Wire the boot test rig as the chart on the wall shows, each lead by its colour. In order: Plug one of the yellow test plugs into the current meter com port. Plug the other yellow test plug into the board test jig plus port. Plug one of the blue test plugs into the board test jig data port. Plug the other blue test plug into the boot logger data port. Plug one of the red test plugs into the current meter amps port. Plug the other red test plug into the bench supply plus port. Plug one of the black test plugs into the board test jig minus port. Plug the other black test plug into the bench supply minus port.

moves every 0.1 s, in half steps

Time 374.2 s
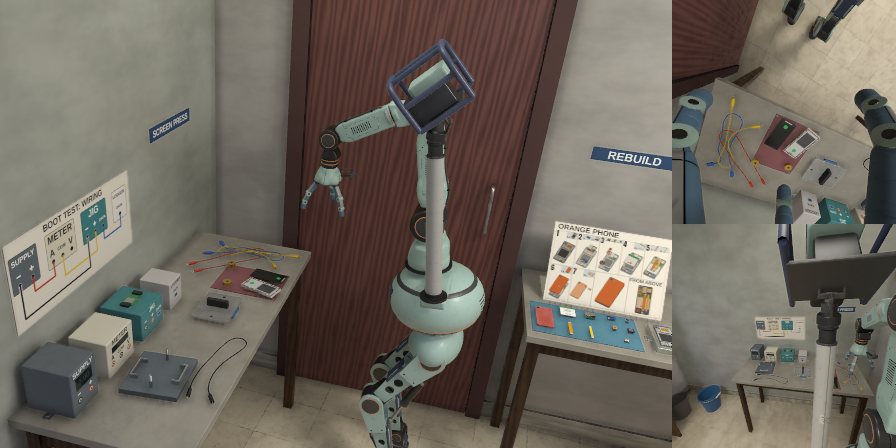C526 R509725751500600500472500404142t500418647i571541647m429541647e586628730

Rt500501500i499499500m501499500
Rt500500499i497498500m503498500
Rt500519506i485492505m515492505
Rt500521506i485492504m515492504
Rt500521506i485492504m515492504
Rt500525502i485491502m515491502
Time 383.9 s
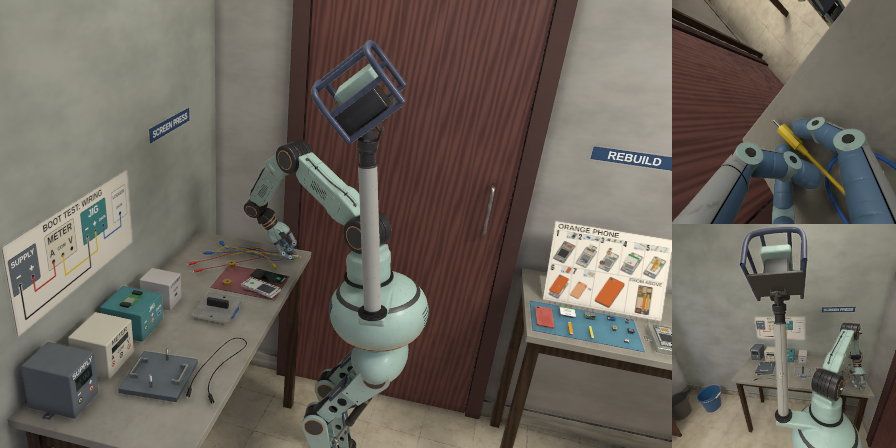C526 R481798788564577496424564505026t500525611i517508646m484508646e479681752

Ri504507499m496506499
Ri492499500m509497499
Ri487494493m512495496
Rm511495496
Rm507497496
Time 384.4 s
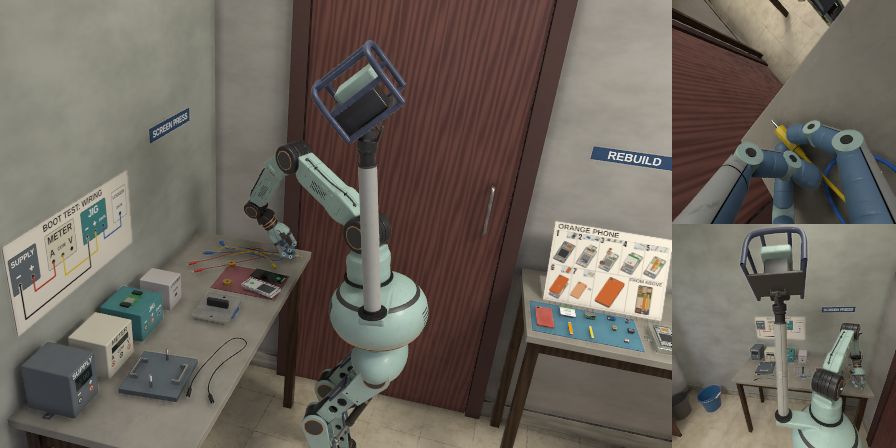C526 R481798788564576496424564504018t500525611i511505642m488506644e478682752

Ri495500497m506499497
Ri496502499
hold
Rt500500497
hold
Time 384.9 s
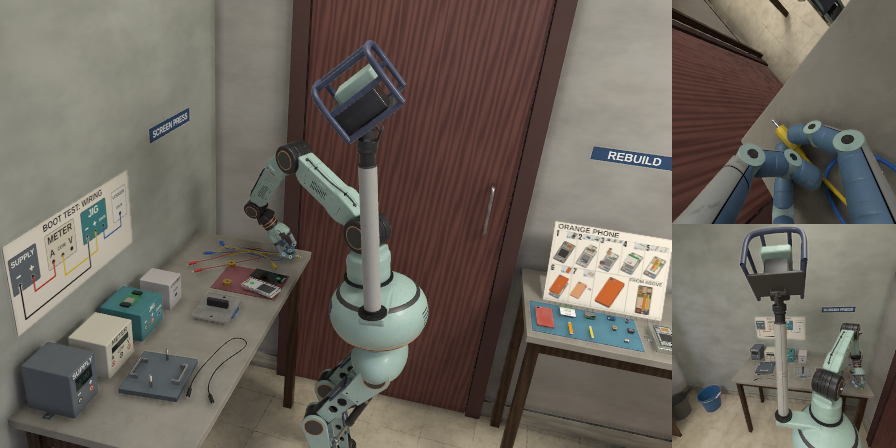C526 R481798788564577496424564504018t500525609i511506642m488506644e478682752

Rt500500497m506499497
hold
hold
Ri495499499m506498498
Rt500500501i492496498m512495494
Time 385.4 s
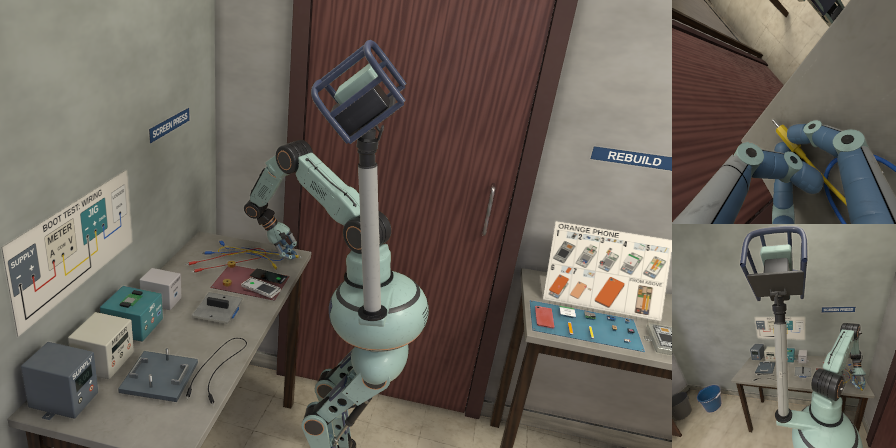C526 R481798788564577496424564504018t500525607i511506642m489505644e478682752

Rt500500502
Ri491496496m511496494
Rm508499496
Rt500500498i490499496
Rt500500497
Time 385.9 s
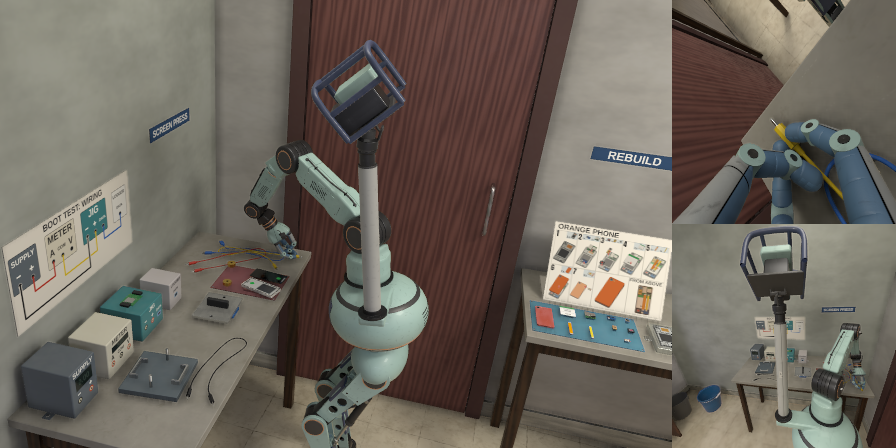C526 R481798788564577496424564504015t500525608i511504643m490502643e478682752

hold
hold
hold
R500486500501496502500
R496466501500492500500
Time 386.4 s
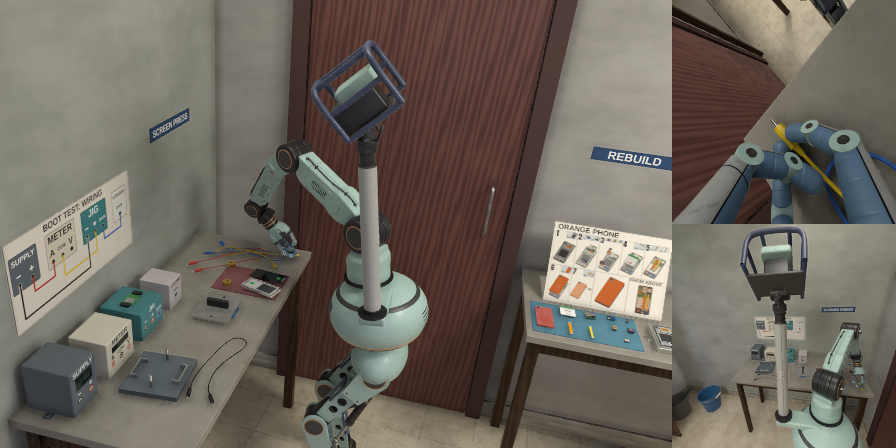C526 R481796788564577498423564503015t500525606i511504643m490503643e479681751

R481440504501484497500
R465420505502474492500
R444408507502464489500
R429404510503458486500
R422406510503454483500
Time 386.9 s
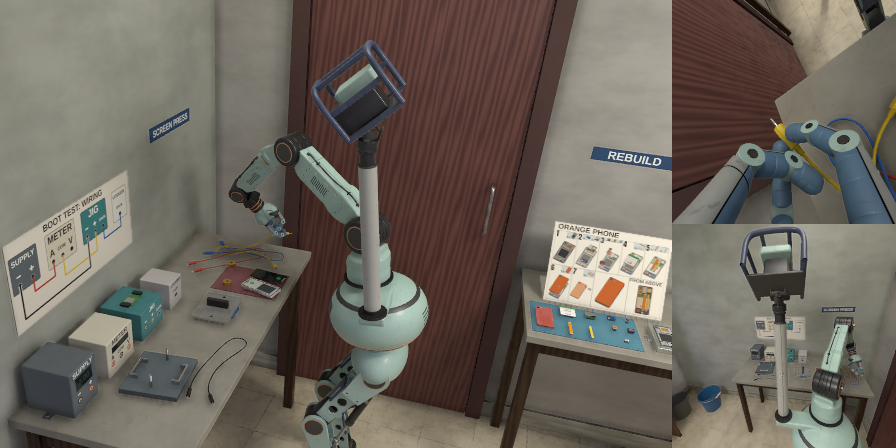C526 R468772791568571519432571481015t500525606i511504643m490503643e478671741

R420410511506454484500
R422410510507454485500
R425406510507452488500
R426402509508450490500
R432400510506452491500
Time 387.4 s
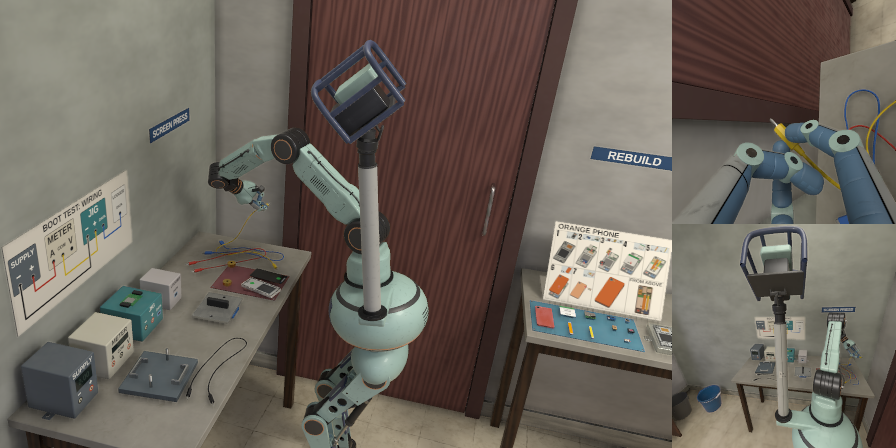C526 R446746795559561553454579459015t500525606i511504643m490503643e476664729

R436396510505452494500
R441396509505452497500
R447394507505450497500
R450390508504450499500
R452390508503452501500
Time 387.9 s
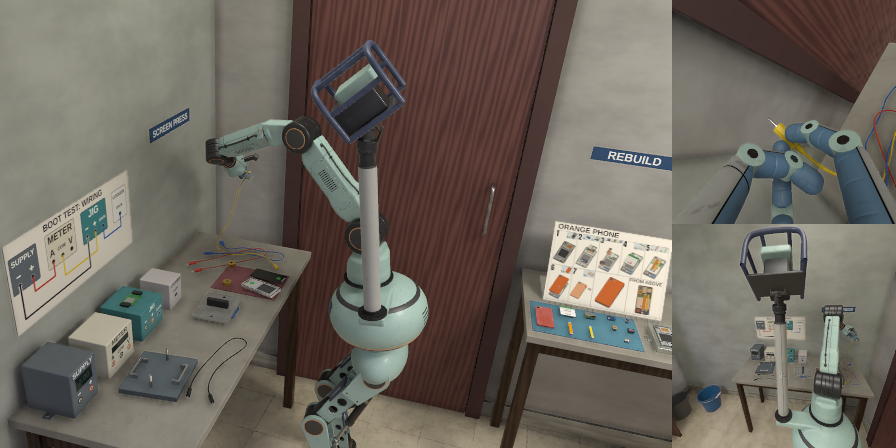C526 R430716798530558576479582446015t500525606i510504643m490503643e485651719

R457388508504454499500
R458384507506454498500
R461384507507456500500
R466386507510460500500
R468384507513460501500
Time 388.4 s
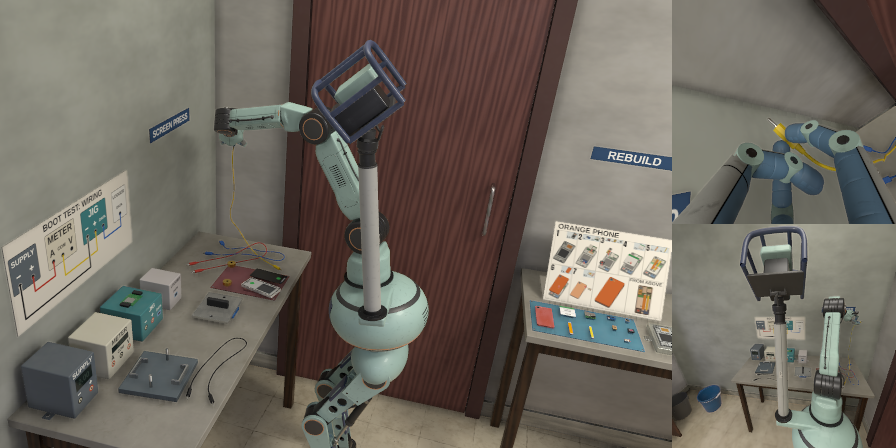C526 R418684800496552585502585448015t500525606i510504643m490503643e498640713

R472382505516462501500
R476382504517464503500
R482382502518466505500
R491380501521468505500
R511380498520468508500
